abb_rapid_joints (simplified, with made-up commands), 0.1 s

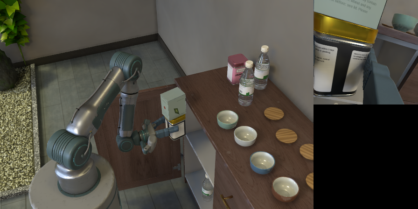R joints -32 64 135 -137 106 13, 529 122 808, 99 -15 2, -15 -99 0, 78. Torso joints 101. Camera 0 -983 1957, 29 72 -63, 90 -42 -7
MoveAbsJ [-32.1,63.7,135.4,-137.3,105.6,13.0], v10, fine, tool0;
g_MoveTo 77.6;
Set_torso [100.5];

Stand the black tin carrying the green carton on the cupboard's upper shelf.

MoveAbsJ [-31.8,69.7,131.7,-137.8,106.9,14.8], v300, fine, tool0;
g_MoveTo 62.0;
